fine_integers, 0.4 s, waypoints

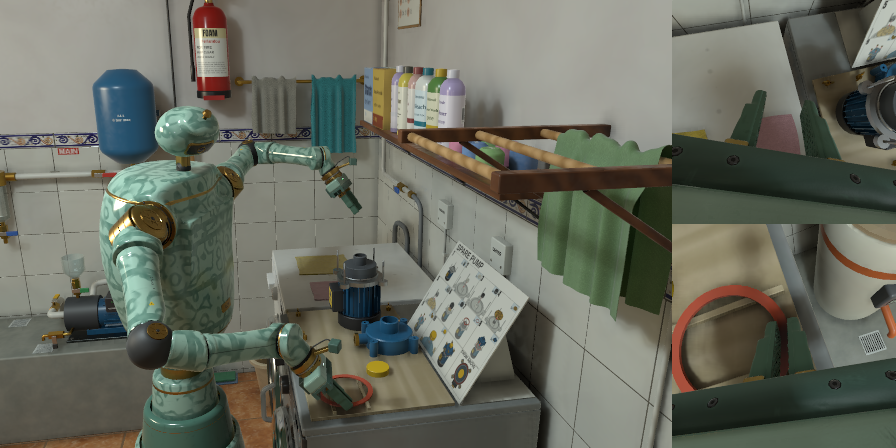R 540 -248 32, 63 17 -76, 25 -97 0, 9. L 432 457 299, 61 -2 -79, -5 -100 -1, 37. Base. Camera 767 -1378 797, -21 94 -28, 98 21 0
53979,-24820,3235,-28397,-3688,-10606,929,43205,45695,29874,29600,-726,10187,3677,0,0,0

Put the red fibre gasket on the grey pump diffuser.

54559,-20831,9627,-28349,-3720,-10464,0,43169,45639,29915,29598,-724,10187,3677,-1,4,4
